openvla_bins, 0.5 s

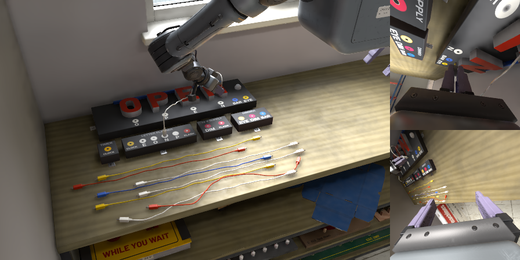R 638 -223 1343, -52 70 49, 84 34 42, 94. L 96 -157 1542, 53 31 79, -64 -47 61, 11. Base. Camera 897, 0 -79 -62

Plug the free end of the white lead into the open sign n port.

128 128 128 128 128 128 255 129 138 140 129 130 126 0 128 128 128
